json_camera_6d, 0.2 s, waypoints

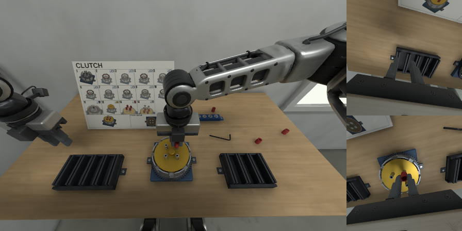R 12 89 386, 0 68 73, 100 -1 1, 17. L -360 84 370, 0 68 73, 100 0 0, 30. Base. Head 0 47. Camera 1310, 0 -68 -73
{"right": {"position": [0.012, 0.089, 0.386], "rotation": [-0.012, -0.733, 0.680, 1.000, -0.011, 0.006], "gripper": 0.017}, "left": {"position": [-0.360, 0.084, 0.370], "rotation": [0.003, -0.729, 0.684, 1.000, 0.004, 0.000], "gripper": 0.030}, "base": [0.000, 0.000, 0.000], "head": [0.002, 0.821]}

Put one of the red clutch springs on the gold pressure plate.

{"right": {"position": [0.012, 0.095, 0.392], "rotation": [-0.012, -0.733, 0.680, 1.000, -0.011, 0.006], "gripper": 0.000}, "left": {"position": [-0.360, 0.084, 0.370], "rotation": [0.003, -0.729, 0.684, 1.000, 0.004, 0.000], "gripper": 0.030}, "base": [0.000, 0.000, 0.000], "head": [0.002, 0.820]}
